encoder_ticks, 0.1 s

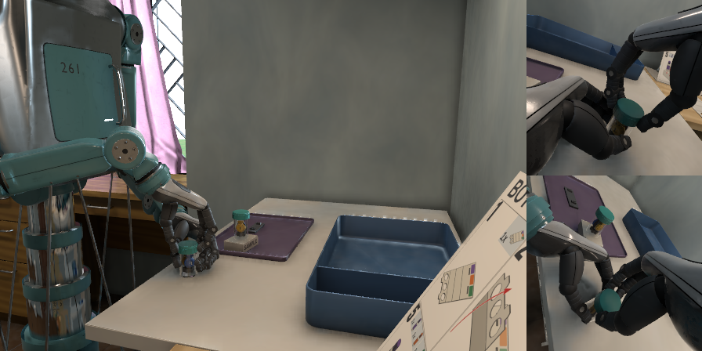R joints 6 12 -30 106 -163 66 172, 386 -59 62, -1 1 -100, 76 65 0, 30, tips 16 24 124, 25 68 125, 5 68 125. L joints -4 1 -33 79 11 -3 58, 386 -55 26, 23 -86 -46, -97 -26 0, 25, tips 14 -26 124, 20 -66 125, 4 -67 125. Torso joints 401. Base. Camera 754 -732 326, -30 94 -17, 95 30 0
2122,2181,1703,3256,199,2796,4011,30,16,24,124,25,68,125,5,68,125,2003,2064,1676,2944,2177,2009,2705,25,14,-26,124,20,-66,125,4,-67,125,401,0,0,2048

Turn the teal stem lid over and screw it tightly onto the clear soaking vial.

2121,2176,1702,3256,184,2799,4013,15,18,56,112,22,51,120,5,51,118,2002,2064,1677,2942,2177,2011,2705,11,17,-58,112,20,-43,116,4,-55,121,400,0,0,2048
